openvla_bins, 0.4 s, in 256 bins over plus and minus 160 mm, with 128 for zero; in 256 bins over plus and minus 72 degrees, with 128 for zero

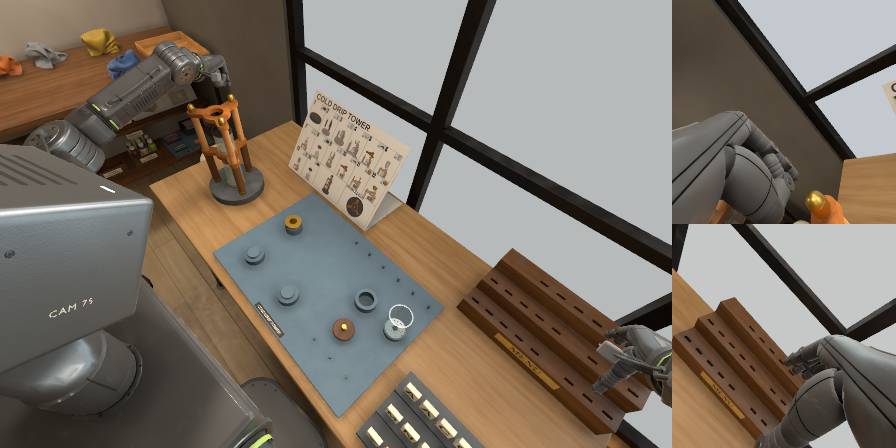R 411 207 470, -3 62 78, 66 -58 49, 81, tips 13 -10 103, 18 89 104, 3 90 105, -11 90 102, -24 88 86. L -313 -404 893, 13 28 95, -18 95 -26, 0, tips 18 -37 68, 15 -40 105, 5 -37 63, -9 -34 56, -19 -33 50. Base. Camera 820, 3 -62 -78

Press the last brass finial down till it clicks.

128 128 128 128 128 128 255 128 128 128 128 128 128 128 128 128 128 128 128 128 128 128 128 132 132 128 128 128 0 128 128 128 128 128 128 128 128 128 128 128 128 128 128 128 128 128 128
